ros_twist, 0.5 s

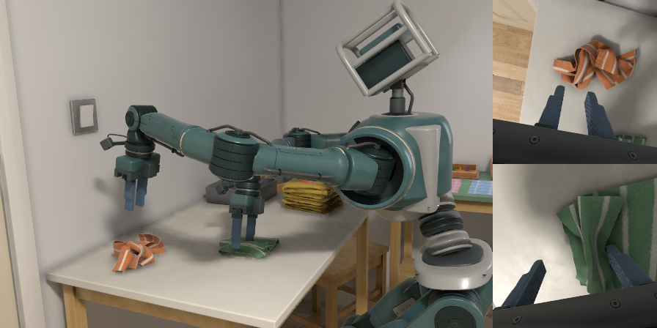R 371 209 814, 0 28 -96, 8 -96 -28, 85. L 579 365 940, 20 1 -98, 0 -100 -1, 29. Base. Camera -162 1244 1237, 44 -88 -19, -90 -44 -4

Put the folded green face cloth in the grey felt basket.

right_twist: {linear: {x: -0.002, y: 0.030, z: 0.027}, angular: {x: 0.22, y: 0.00, z: 0.00}}
right_gripper: {position: 0.082}
left_twist: {linear: {x: 0.000, y: 0.000, z: 0.000}, angular: {x: 0.00, y: 0.00, z: 0.00}}
left_gripper: {position: 0.029}
cmd_vel: {linear: {x: 0.000, y: 0.000}, angular: {z: 0.000}}
